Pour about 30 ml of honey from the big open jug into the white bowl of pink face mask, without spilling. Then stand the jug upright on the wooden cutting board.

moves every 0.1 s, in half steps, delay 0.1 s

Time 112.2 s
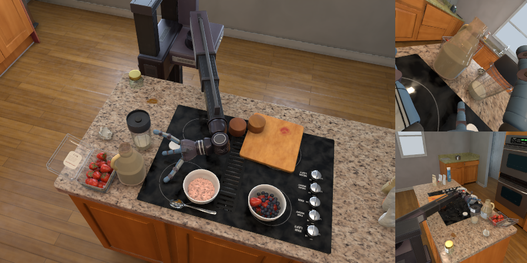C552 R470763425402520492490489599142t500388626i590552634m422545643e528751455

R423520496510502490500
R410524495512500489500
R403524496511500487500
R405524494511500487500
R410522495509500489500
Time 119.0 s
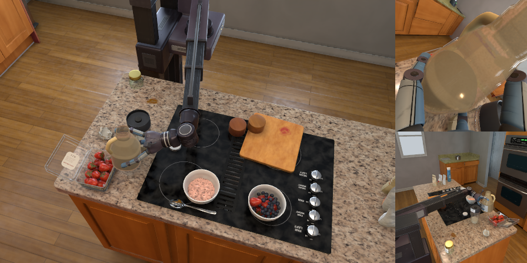C552 R439747424403524496490480597126t500428651i561543648m445537651e501732452

R526494479488498501500
R550492459478496501500
R570492443468494501500
R586490431461492501500
R596488424457490499500
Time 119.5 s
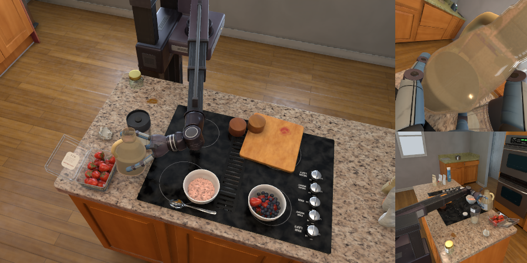C552 R448746416403523489488494599127t500428651i561543648m445538651e509732447

R600488420457490499500
R603488421456490497500
R604488423455490495500
R606488424455490495500
R608488427455490493500
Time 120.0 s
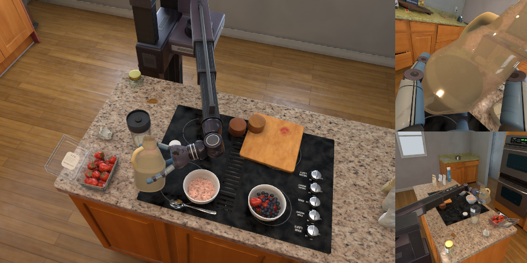C552 R468745399405520477482523596127t500428651i561544648m445538651e525732439

R609490429457490492500
R610492431456488490500
R611492432456488487500
R612496437457488484500
R614498440458488483500
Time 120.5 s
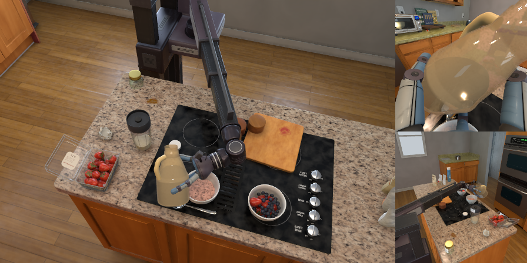C552 R490744385408519464478550584127t500429651i561544647m445539651e542732432

R617504443460488479500
R613510448463488475500
R600514458468490476500
R581514469474492477500
R569514475479494478500
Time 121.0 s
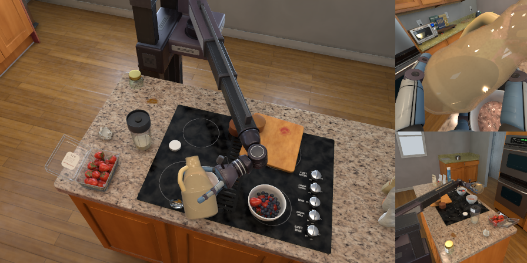C552 R511746374414523454482571568127t500429652i562545647m446540651e558732428

R559514480482494478500
R558516481483494480500
R550512484487494482500
R539508489490496485500
R523504494
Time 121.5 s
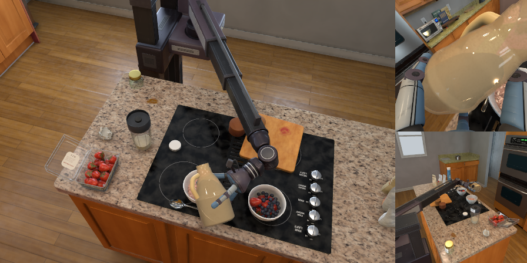C552 R522750370419528448489579560127t500430652i563545647m446541650e565732426

R512500499
hold
hold
R501496504497500500500
R500496503
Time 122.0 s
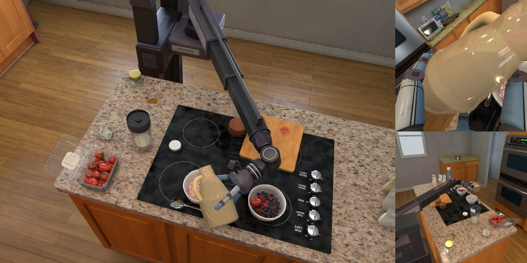C552 R523750369420529447490580560127t500430652i563545647m446541650e566732426

hold
R500496500496500498500
R499496498491502494500
R499496496483506490500
R497494492475508486500
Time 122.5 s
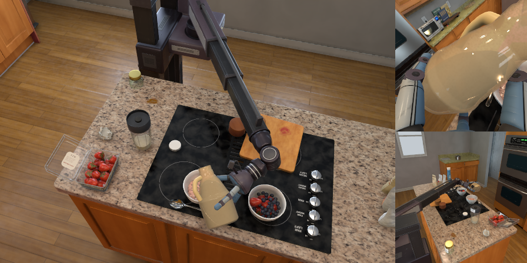C552 R523750369420530447492582557127t500430652i563545647m446541650e566732426

R495494489470510482500
R493496487465512478500
R492496489466512477500
R493496493468512479500
R494496495474510484500
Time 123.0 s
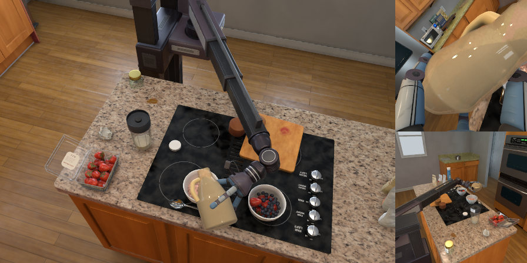C552 R522750366420529447508592539127t500430652i563545646m447542650e565732423

R494494499479506488500
R497496500487504492500
hold
hold
hold
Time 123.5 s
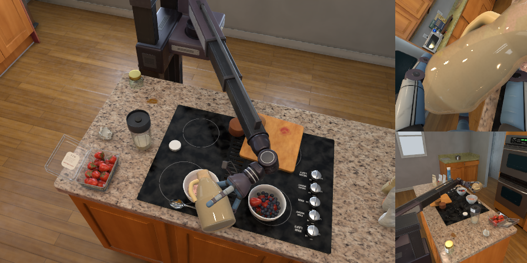C552 R521750365420529447515594530127t500430652i564545646m447542650e564732422

hold
hold
R501494504
hold
hold
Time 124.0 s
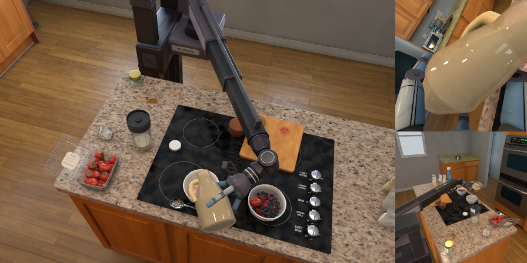C552 R521750365420529447514594530127t500430652i564545646m447542650e564732423

hold
hold
R500496503
hold
hold
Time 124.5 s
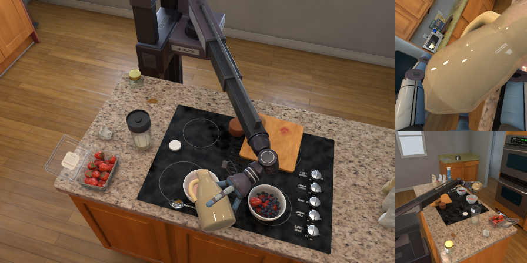C552 R521750365420529447514594530127t500430652i564545646m447542650e564732423

hold
hold
hold
hold
hold
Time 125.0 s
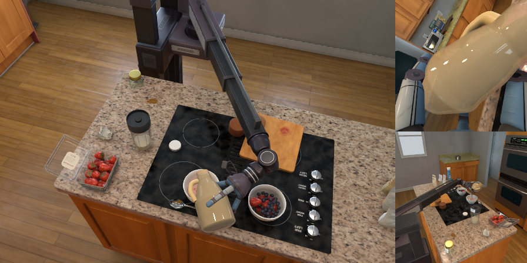C552 R521750365420529447514594530127t500430652i564545646m447542650e564732423

hold
R505490506510496510500
R509484509520492520500
R511476509527488530500
R511474512530488535500
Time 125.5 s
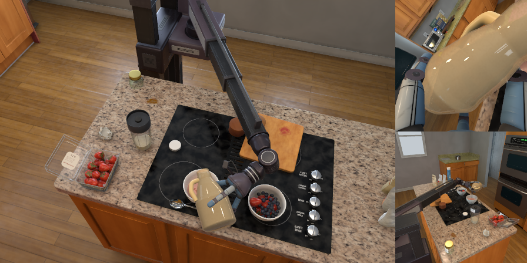C552 R521749366420527447506592538128t500430652i564545646m447542650e565732423

R507472513530488535500
R503470515531490537500
R500468517530490538500
R498468518530490538500
R495470521528490536500
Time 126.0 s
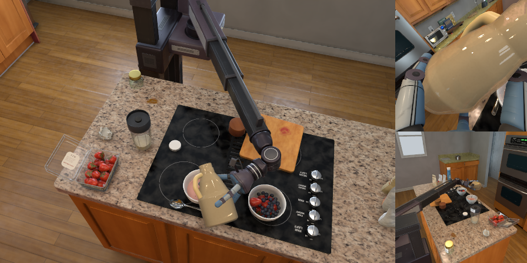C552 R522744368418519446481580557128t500430652i563545646m447542650e566732426

R495470523530492535500
R493474527532492534500
R494478529532492534500
R495482533535492532500
R495486538535492532500
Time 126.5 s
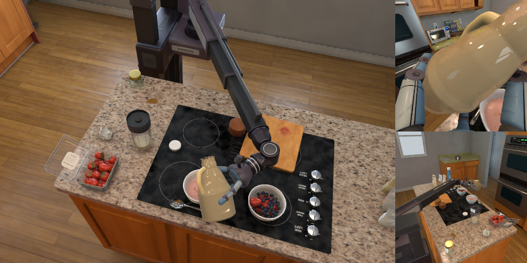C552 R521740373418512444460559571127t500430652i563545646m446541650e565732432

R496490542537494530500
R497492547535494529500
R503494552537494528500
R510496559537492528500
R528498573537492528500
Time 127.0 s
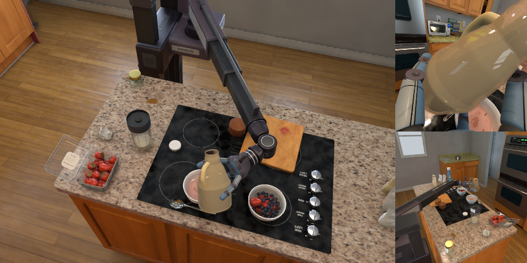C552 R521739381418510443448529580127t500430652i563545647m446541650e564732441

R545498586536492526500
R564500597535492524500
R578500602532492521500
R591502602527492517500
R597502600522492514500
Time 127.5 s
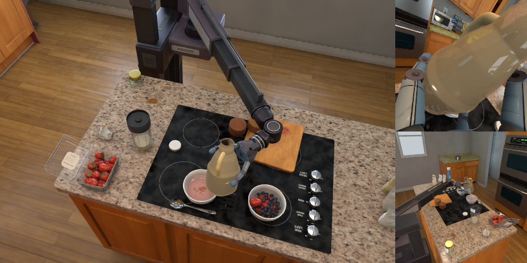C552 R533739399420511441441500580127t500429652i562545647m445540651e573732459

R603504599517494510500
R605506595515494507500
R606508593513496505500
R607512591514494502500
R607514591513496501500
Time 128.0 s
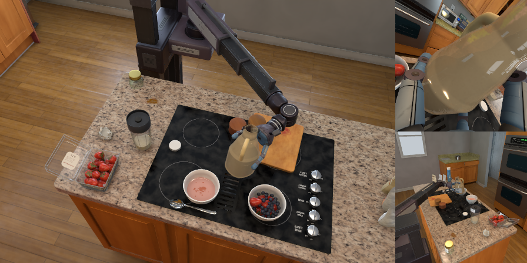C552 R556741419422515439437487577127t500429651i561544647m445539651e590732477

R607516588510496497500
R609518584511496495500
R611520583510496493500
R611524583509496491500
R610524581509496491500
